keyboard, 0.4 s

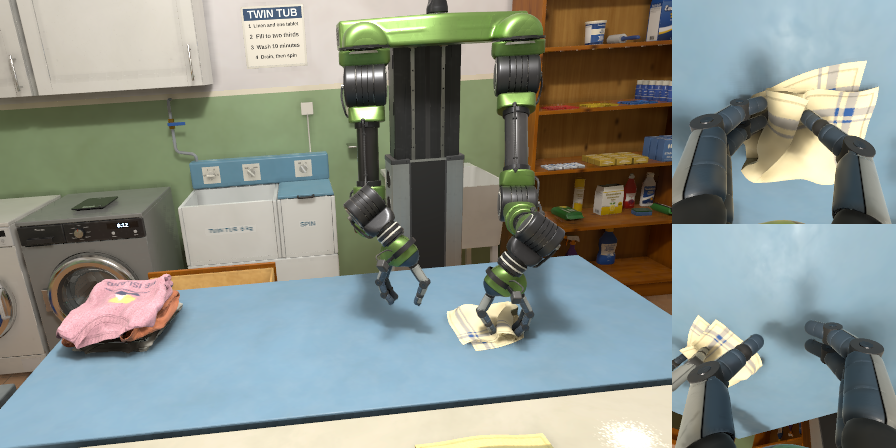R 130 515 1009, 10 100 0, -85 8 52, 45, tips 0 -31 145, 12 31 146, -12 30 147. L 352 584 970, 5 100 1, -99 4 10, 36, tips 0 27 146, 12 -26 147, -12 -26 147. Base. Camera 1458, -2 31 95, 100 6 0

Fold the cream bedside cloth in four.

L> d3 s1 x14 thumb 0 -6 0 index 0 6 0 middle 0 6 0
